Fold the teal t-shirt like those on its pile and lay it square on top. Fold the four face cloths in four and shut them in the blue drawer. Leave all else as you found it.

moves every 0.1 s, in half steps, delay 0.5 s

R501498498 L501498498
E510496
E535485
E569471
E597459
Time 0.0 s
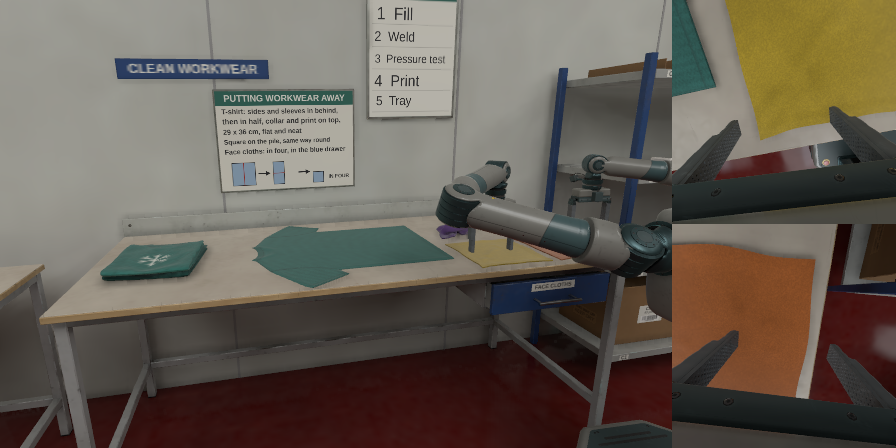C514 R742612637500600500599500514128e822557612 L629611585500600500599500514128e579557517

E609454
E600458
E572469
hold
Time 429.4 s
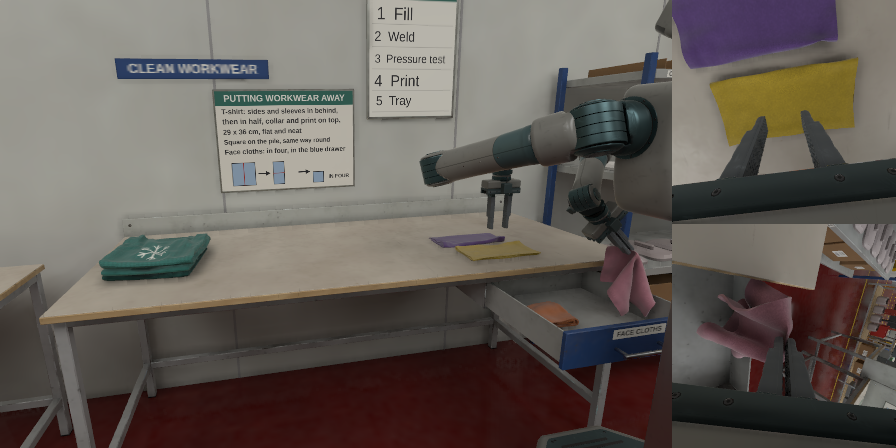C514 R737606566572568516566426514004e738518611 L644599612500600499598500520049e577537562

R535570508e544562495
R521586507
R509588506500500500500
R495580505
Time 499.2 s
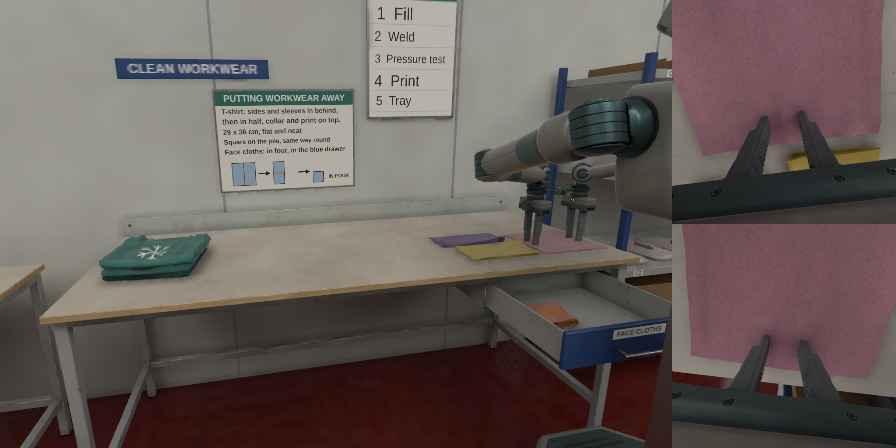C514 R737621648500600500480500598038e805530602 L689621638500600500520500402038e624538585

R501504496500500500496 L498504498500500500496
hold
R501504496500500500497 L497504497500500500497
hold
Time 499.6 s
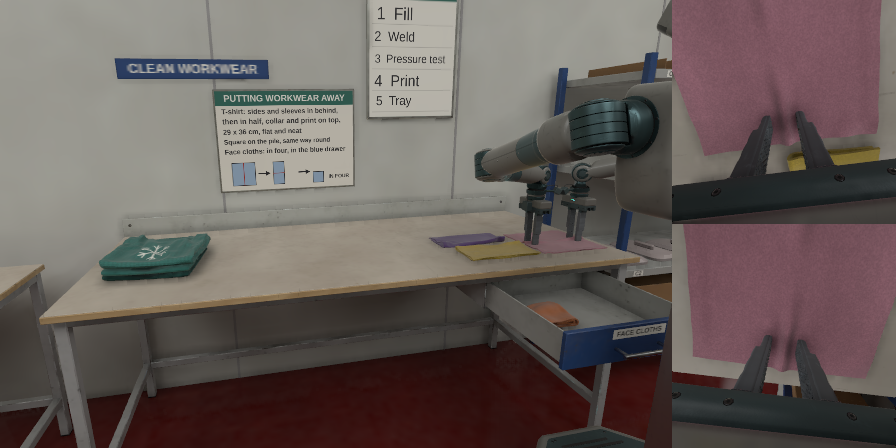C514 R737621648500600500480500598032e805530602 L689621638500600500520500402032e624538585

R500504498500500500496 L497504497500498500496
hold
R500504498500500498496 L498504498500500500496
hold
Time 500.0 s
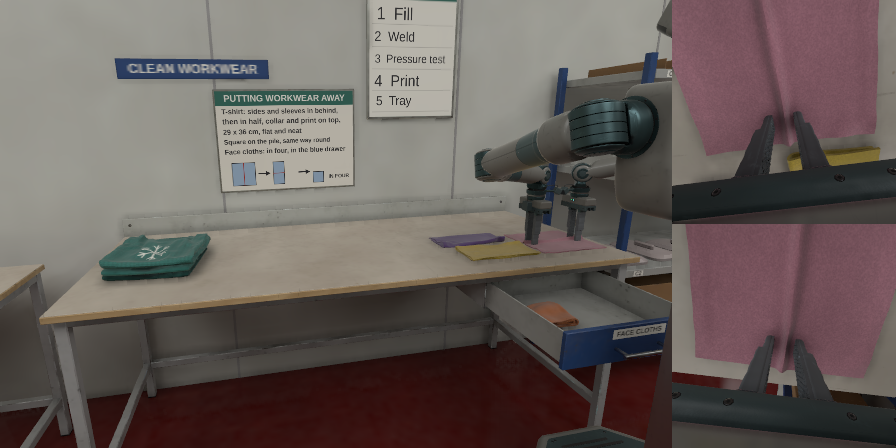C514 R737621647500600501480499598026e805530602 L689621638500600500520500402026e624538585

R500504498500500500496 L498506498500500500496
hold
R501504496500500500496 L498504498500500500496
hold
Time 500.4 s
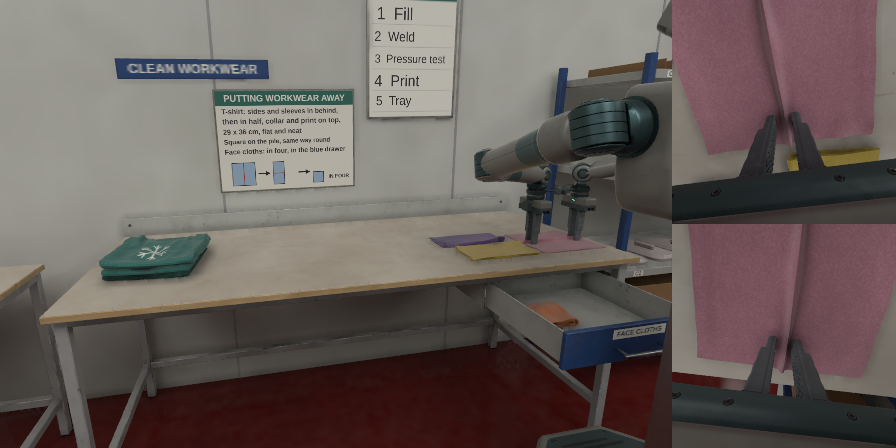C514 R737621648500600501480499598019e805530602 L689621638500600500521500402019e624538585

R500504498500500498497 L497504497500500500497
hold
R498504498498500500497 L497504497500500500497
hold
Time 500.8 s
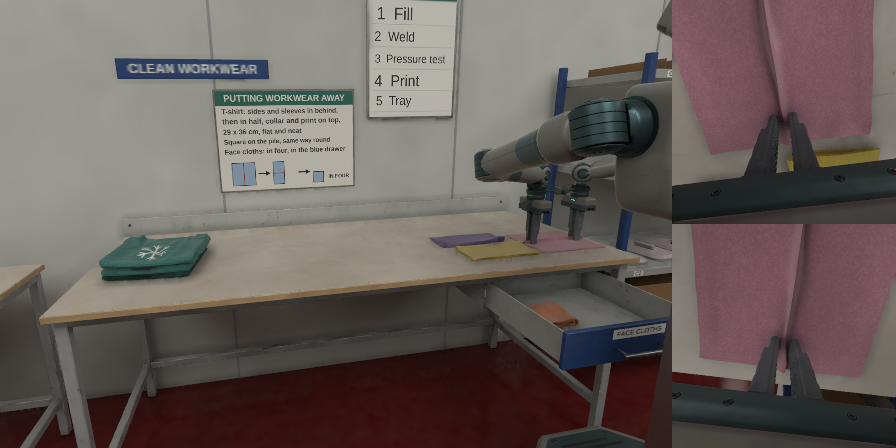C514 R737621648500600501480499598013e805530602 L689621638500600501520500402013e624538584

R499506496500500500497 L498504500500500500497
hold
R501504496
hold
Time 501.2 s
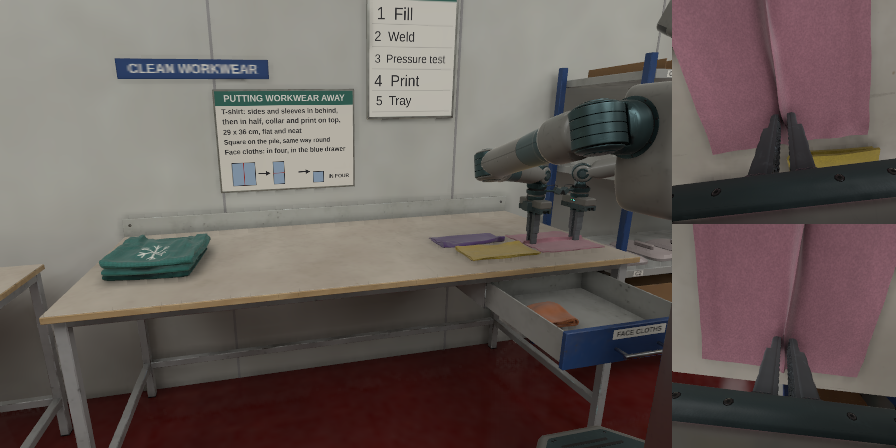C514 R737621648500600501480499598007e805530602 L689621638500600501520500402007e624538584

R501504496498500500500
R499506496498500500506 L497504497500500500506
hold
hold
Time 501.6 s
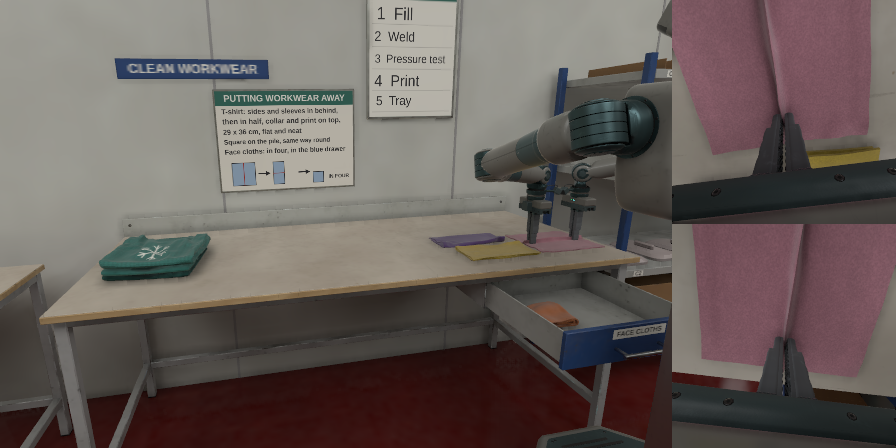C514 R737621648500600501480499598004e805530602 L689621638500600500520500402005e624538584

hold
hold
R501496496502500500500 L496494499502498502500
R501484496504500501500 L496484499505498503500
R500466498508500502500 L498464500510500502500
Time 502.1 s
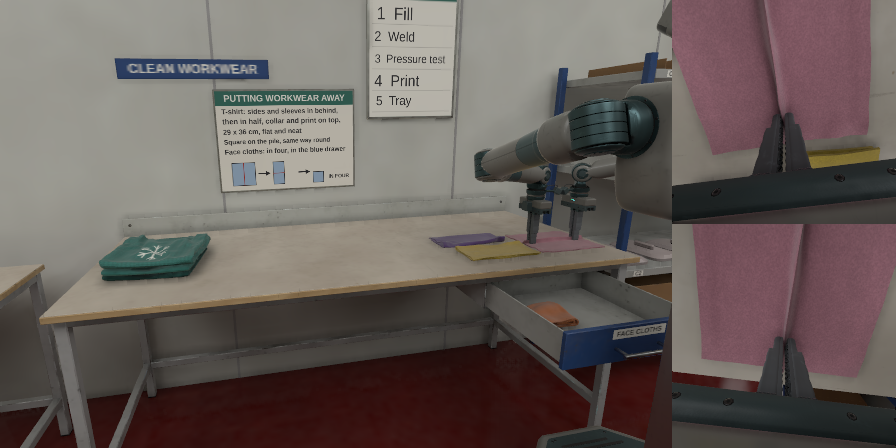C514 R737621648500600501480500598005e805530602 L689621638500600500520500402005e624538584

R498446500512500503500 L498446502512500503500
R498428502516498503500 L497430503516500503500
R497420503520498504500 L495420505520500504500
R496416509523500505500 L496418509523500505500
R495416515527500506500 L495416515527500506500
R493416521529500506500e527466489 L493418523529500508500e485450505
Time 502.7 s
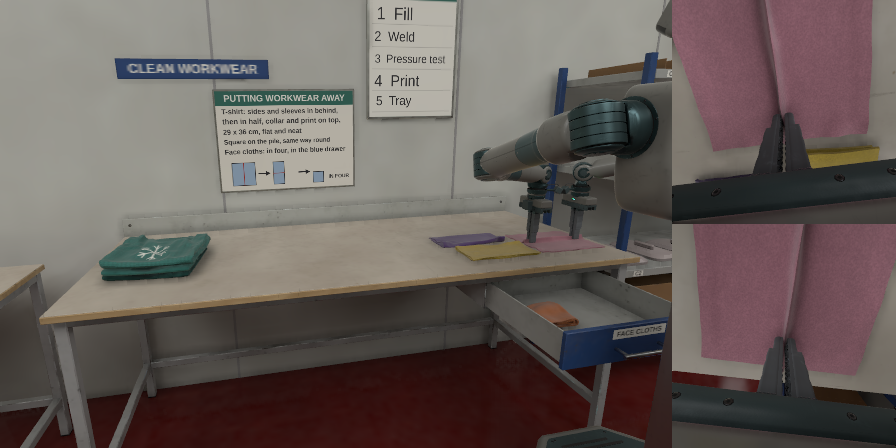C514 R737619648500600503480497598005e808528601 L689618638499600504520504402005e622535585

R493420525529500506500e524468491 L492420527529500506500e490448506
R492426529527500506500e518470494 L492428529527500506500
R492438529525500506500 L492438529523500505500
R492452527521500505500 L493452525520500504500
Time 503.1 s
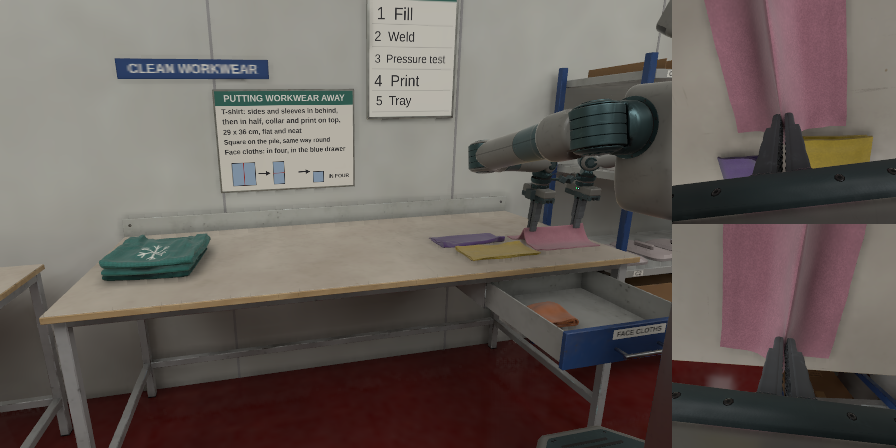C514 R737606649497599515480485597005e813522599 L689605639497599516520516403005e618528586

R493466521516500503500 L491466521516500503500
R495478513 L495478511
hold
R498494500502500500500 L498496500
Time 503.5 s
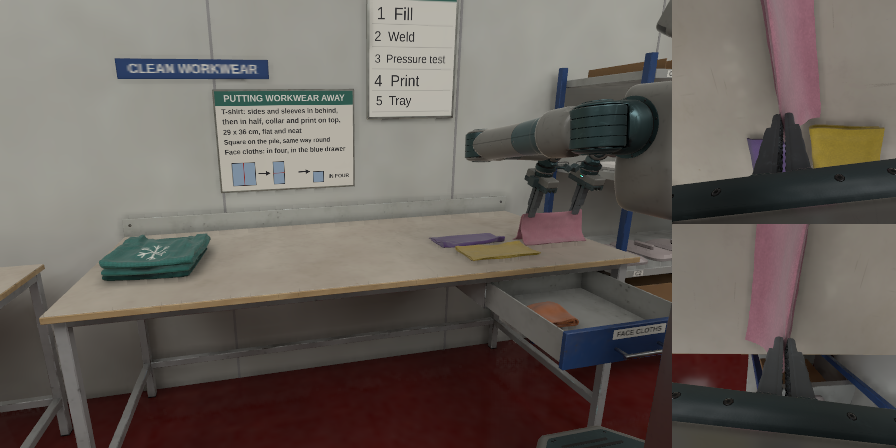C514 R736593654494595531481468593005e817517598 L688593644493595532519532407005e616520586

R498498498
hold
hold
hold
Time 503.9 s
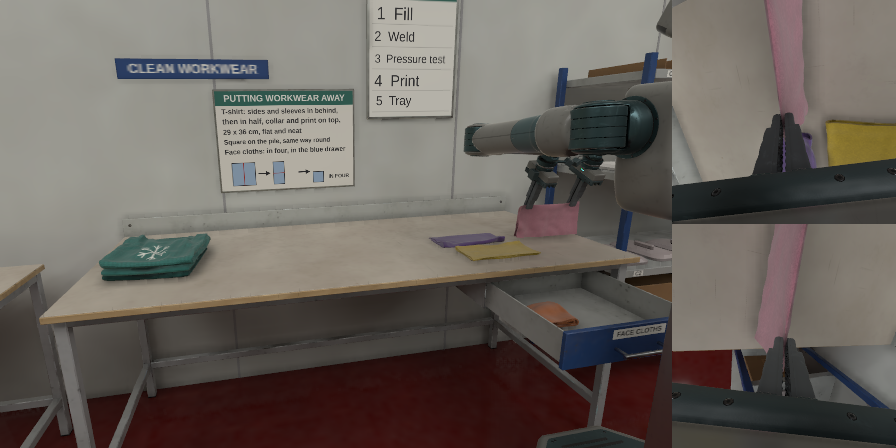C514 R735587657492592539481460590005e818516597 L687587648492592539519540410005e615517586

hold
hold
hold
R499504494504500501500 L500504492504500501500
